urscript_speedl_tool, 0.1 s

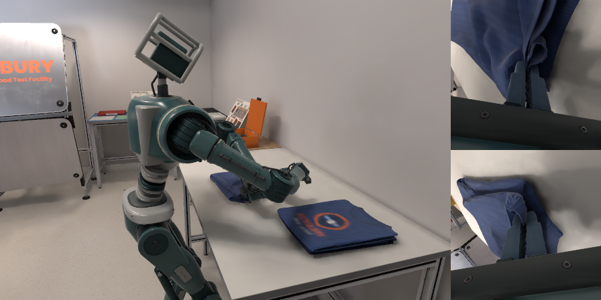R 235 548 1225, -29 66 70, 23 75 -62, 4. L 86 549 1164, -17 65 74, 33 75 -58, 4. Base. Camera 581, 0 28 96, 100 1 0

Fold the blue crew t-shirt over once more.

speedl(in_tool([0.000, 0.003, -0.003, 0.00, 0.00, 0.00]), a=5) # right
rq_move(255) # right
speedl(in_tool([0.002, 0.006, 0.000, 0.00, 0.00, 0.00]), a=5) # left
rq_move(255) # left
set_base([0.000, 0.000, 0.00])
